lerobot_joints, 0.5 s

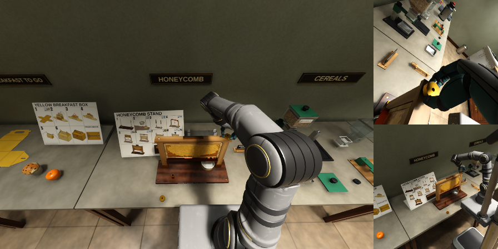R joints 10 12 22 102 -37 85 124, 428 -36 298, 1 1 -100, -21 -98 -1, 22, tips 11 22 104, 20 57 105, 5 56 105. Torso joints 588. Base. Head 0 45. Camera 20 159 783, 71 0 -71, 0 -100 0
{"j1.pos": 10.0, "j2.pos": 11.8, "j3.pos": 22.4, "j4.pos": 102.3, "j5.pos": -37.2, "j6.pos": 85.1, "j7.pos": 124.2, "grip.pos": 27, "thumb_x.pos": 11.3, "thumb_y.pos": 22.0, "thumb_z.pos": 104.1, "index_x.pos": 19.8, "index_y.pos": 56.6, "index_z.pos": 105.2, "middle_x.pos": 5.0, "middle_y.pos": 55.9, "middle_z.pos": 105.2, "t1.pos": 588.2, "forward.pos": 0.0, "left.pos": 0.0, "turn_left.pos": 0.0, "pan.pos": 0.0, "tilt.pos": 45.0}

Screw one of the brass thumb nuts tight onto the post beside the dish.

{"j1.pos": 7.5, "j2.pos": 23.4, "j3.pos": 17.5, "j4.pos": 86.8, "j5.pos": -27.5, "j6.pos": 102.0, "j7.pos": 147.0, "grip.pos": 31, "thumb_x.pos": 11.4, "thumb_y.pos": 19.5, "thumb_z.pos": 104.2, "index_x.pos": 19.8, "index_y.pos": 57.9, "index_z.pos": 105.3, "middle_x.pos": 5.0, "middle_y.pos": 58.3, "middle_z.pos": 105.4, "t1.pos": 588.3, "forward.pos": 0.1, "left.pos": -0.1, "turn_left.pos": 0.0, "pan.pos": -0.1, "tilt.pos": 44.9}
